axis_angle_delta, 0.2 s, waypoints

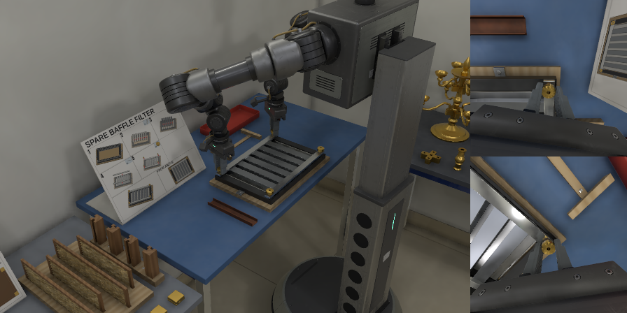R 387 1 914, 0 0 -100, 89 -46 0, 24. L 350 341 914, 0 0 -100, 99 -12 0, 24. Base. Camera -758 1388 1949, 59 -60 -54, -72 -70 -1

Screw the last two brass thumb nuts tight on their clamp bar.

right position: 0.0 -0.1 0.0; rotation: 0.00 0.00 -1.00 31.0; gripper: 0.0
left position: 0.0 0.0 0.1; rotation: 0.00 0.00 -1.00 30.5; gripper: 0.0
base: 0.0 0.0 0.0
